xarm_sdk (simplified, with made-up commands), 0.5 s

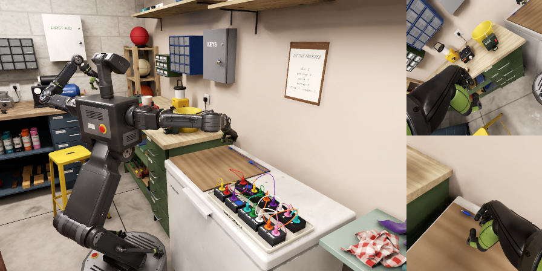R 539 -423 80, 12 28 -95, 91 -42 -1, 11, tips 17 28 106, 17 66 108, 6 43 74, -10 41 66, -21 39 60. L 295 396 373, 0 2 -100, -87 49 1, 11, tips 18 -28 106, 17 -66 108, 6 -43 74, -10 -40 66, -21 -39 59. Base. Camera -858 -1055 686, 81 47 -34, 50 -87 0
right.set_servo_cartesian([539.3, -422.9, 80.4, -179.5, -18.0, 65.1])
right.set_gripper_position(98)
right.move_thumb(17.2, 28.5, 106.2)
right.move_index(17.4, 65.8, 107.7)
right.move_middle(6.3, 43.3, 74.3)
right.move_ring(-10.1, 40.5, 65.9)
right.move_little(-21.4, 39.5, 59.6)
left.set_servo_cartesian([295.1, 396.4, 373.2, 179.6, 0.9, -119.5])
left.set_gripper_position(100)
left.move_thumb(17.5, -28.3, 106.4)
left.move_index(17.3, -65.8, 107.9)
left.move_middle(6.5, -43.4, 74.5)
left.move_ring(-9.7, -40.5, 65.8)
left.move_little(-21.0, -39.2, 59.4)
base.move(0.0, 0.0, 0.0)

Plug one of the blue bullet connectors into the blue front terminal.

right.set_servo_cartesian([600.9, -440.4, 31.1, -179.9, -24.6, 60.7])
right.set_gripper_position(101)
right.move_index(16.8, 66.4, 107.6)
right.move_middle(6.3, 43.4, 74.5)
right.move_ring(-10.1, 40.2, 65.6)
right.move_little(-20.7, 39.5, 58.8)
left.set_servo_cartesian([295.8, 396.4, 372.8, 179.5, 0.8, -119.5])
left.set_gripper_position(103)
left.move_thumb(17.5, -28.4, 106.4)
left.move_index(17.3, -65.9, 107.9)
left.move_middle(5.7, -43.5, 75.1)
left.move_ring(-9.7, -40.4, 65.8)
left.move_little(-21.6, -39.4, 59.3)
base.move(-0.1, -0.2, 0.0)
